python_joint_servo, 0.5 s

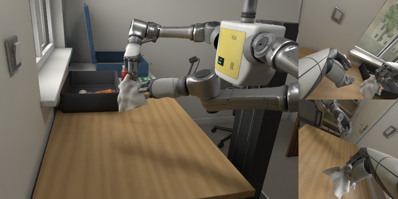R joints 75 48 -63 118 76 -61 22, 590 -1 241, 0 -1 -100, 43 90 -1, 1, tips 18 45 132, 25 64 136, 8 62 134, -11 47 60. L joints 27 85 -48 126 3 -8 147, 573 221 261, 15 -90 -41, -99 -16 0, 29, tips 15 -28 135, 26 -73 135, 7 -73 135, -11 -43 71. Torso joints 698. Base. Camera 791 1065 551, -24 -90 -36, -97 23 5
right.servo_j([1.308, 0.837, -1.097, 2.060, 1.325, -1.071, 0.385])
right.gripper.move(0.001)
right.move_thumb(0.018, 0.045, 0.132)
right.move_index(0.025, 0.064, 0.136)
right.move_middle(0.008, 0.062, 0.134)
right.move_ring(-0.011, 0.047, 0.060)
left.servo_j([0.464, 1.475, -0.843, 2.202, 0.058, -0.144, 2.571])
left.gripper.move(0.029)
left.move_thumb(0.015, -0.028, 0.135)
left.move_index(0.026, -0.073, 0.135)
left.move_middle(0.007, -0.073, 0.135)
left.move_ring(-0.011, -0.043, 0.071)
torso.move(0.698)
base.move(0.000, 0.000, 0.000)

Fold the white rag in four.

right.servo_j([1.394, 0.820, -1.075, 2.076, 1.243, -1.189, 0.692])
right.gripper.move(0.000)
right.move_thumb(0.020, 0.066, 0.123)
right.move_index(0.023, 0.050, 0.130)
right.move_middle(0.006, 0.050, 0.128)
left.move_thumb(0.014, -0.028, 0.135)
left.move_index(0.026, -0.074, 0.135)
